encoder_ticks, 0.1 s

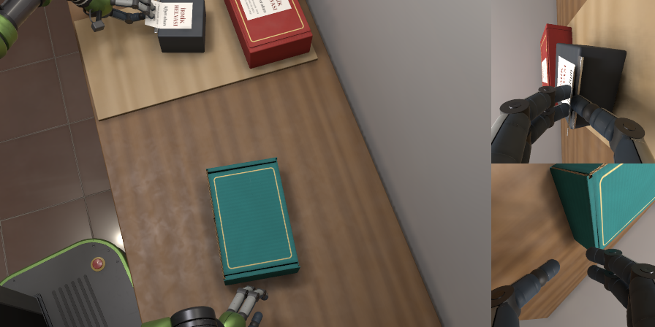R joints 15 -10 103 -10 -75 -59, 505 -291 112, 65 27 -71, 38 70 61, 30, tips 0 -24 145, 12 23 146, -12 23 147. L joints 41 18 58 28 -68 -78, 600 450 97, 82 -44 -37, -33 18 -93, 0, tips 0 5 144, 12 -9 146, -12 -9 146. Torso joints 817. Base. Camera 433 -381 1208, 16 31 -94, 89 -46 0
2217,1932,3221,1934,1198,1382,30,0,-24,145,12,23,146,-12,23,147,2517,2255,2708,2371,1275,1156,0,0,5,144,12,-9,146,-12,-9,146,817,0,0,2048

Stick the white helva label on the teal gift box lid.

2218,1932,3222,1934,1198,1382,30,0,-24,146,12,23,146,-12,22,147,2508,2243,2777,2360,1228,1193,0,0,-4,139,12,0,142,-12,0,142,817,0,0,2048
